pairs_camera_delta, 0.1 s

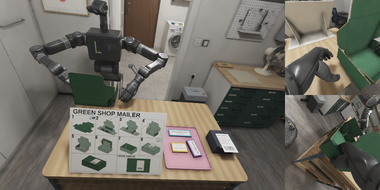R -477 -1 1040, -6 91 42, 98 -2 19, 7, tips 15 48 121, 21 72 124, 4 69 124, -12 68 120, -27 74 109. L -141 1 995, -65 55 52, 16 -57 80, 68, tips 15 -6 125, 21 -89 125, 4 -89 125, -13 -90 122, -28 -92 108. Base. Camera 1564, 10 -79 -61

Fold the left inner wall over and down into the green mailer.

R: position x=+0 y=+0 z=+0 grip=-7 thumb thumb_x=+3 thumb_y=+13 thumb_z=-6 index index_x=+0 index_y=-8 index_z=-2 middle middle_x=+0 middle_y=-4 middle_z=-1 ring ring_x=+0 ring_y=+1 ring_z=+0 little little_x=+0 little_y=+0 little_z=+0 | L: position x=+11 y=-6 z=+9 rotation rx=-5.1 ry=+8.6 rz=+1.6 grip=+2 thumb thumb_x=+0 thumb_y=+2 thumb_z=+0 index index_x=+0 index_y=+0 index_z=+0 middle middle_x=+0 middle_y=+0 middle_z=+0 ring ring_x=+0 ring_y=+0 ring_z=+0 | base forward=+0 left=+0 turn_left=+0.0
